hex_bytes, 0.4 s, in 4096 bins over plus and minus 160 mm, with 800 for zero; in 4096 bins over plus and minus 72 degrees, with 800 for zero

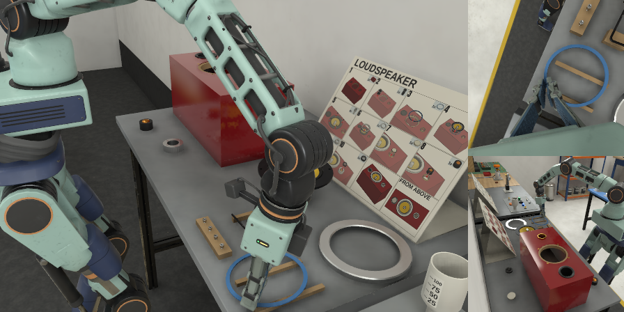R 32 519 498, -19 98 6, 43 2 90, 5. Base. Camera 549, 0 47 88, 100 0 0

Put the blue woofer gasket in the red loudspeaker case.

8EB86B5067FA8107FEFB6800800800
